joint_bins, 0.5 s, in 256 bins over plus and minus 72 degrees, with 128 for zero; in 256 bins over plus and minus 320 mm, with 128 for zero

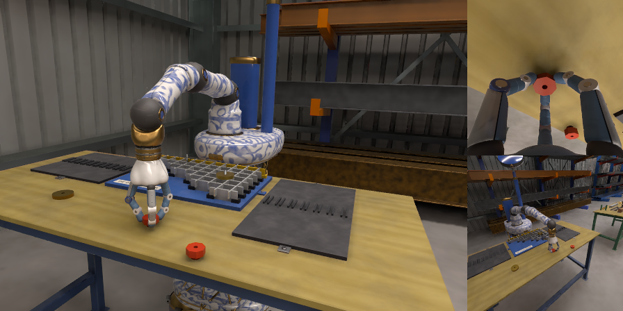R joints -4 74 13 38 -14 69 -89, 703 88 872, 0 0 -100, -19 98 0, 33, tips 0 -24 147, 21 12 147, -22 13 147. Torso joints 589. Base. Camera 1304 543 1207, -90 -36 -23, -38 93 3

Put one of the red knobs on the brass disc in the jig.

128 124 129 129 128 131 126 33 128 128 128 128 128 128 128 128 128 128 128 128 128
